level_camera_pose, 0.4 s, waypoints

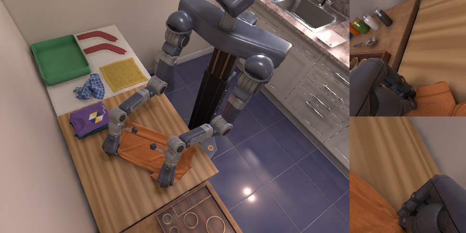R -213 1116 467, 0 100 0, -31 0 -95, 0, tips 13 42 124, 21 51 126, 2 49 126, -13 47 122, -27 49 109. L 45 1093 317, 0 100 0, 31 0 95, 0, tips 15 -41 125, 22 -52 126, 5 -51 126, -13 -47 122, -28 -49 109. Base. Camera 1945, 8 84 54, 100 -10 0
R447779367500600500469500405000t500500500i500500500m500500500r500500500l500500500 L511773329500600500531500595000t500500500i500500500m500500500r500500500l500500500 B500500500

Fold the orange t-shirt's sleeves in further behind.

R447776369500600500469500405000t506532483i499482491m503489494r500501500l500501500 L513766334500600500531500595000t505465481i497521491m500510495
